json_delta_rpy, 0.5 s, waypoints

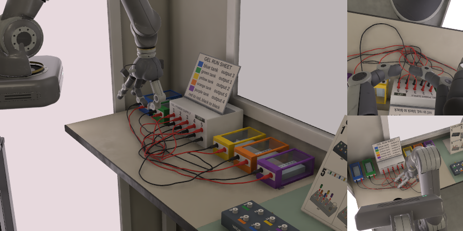R 433 137 985, 0 0 -100, -51 86 0, 15, tips 0 -20 158, 30 124 158, 0 18 160, -30 125 157. Base. Camera 293 -1493 1590, 13 92 -36, 99 -14 -1

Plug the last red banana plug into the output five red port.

{"done": true}
